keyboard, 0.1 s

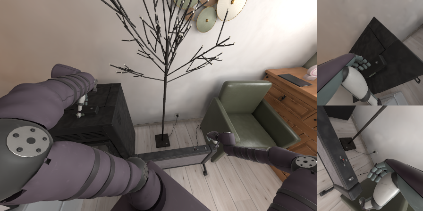R 464 862 409, 37 93 -4, -44 21 87, 60, tips 15 4 139, 21 79 141, 4 79 141, -13 80 136, -27 83 121. L -436 442 411, -26 92 -29, 32 -21 -93, 114, tips 15 24 137, 21 -109 141, 4 -109 140, -13 -110 136, -28 -111 118. Camera 1479, 0 71 71, 100 0 0

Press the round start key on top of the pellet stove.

R> x1 L> d2 f9 w4
